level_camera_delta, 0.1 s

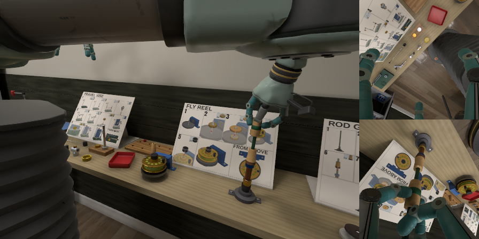R 234 119 457, -6 90 43, -99 -11 9, 25, tips 0 -23 137, -18 -10 95, -14 11 148. L -424 -80 716, 0 100 0, 76 0 -65, 142, tips 0 82 147, 71 -41 147, -71 -41 147. Base. Camera 378, 1 24 97, 100 -5 0

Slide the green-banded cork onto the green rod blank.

R500536501500500500485t500506497i500500500m502496499 L500500500500500500500 B500500500
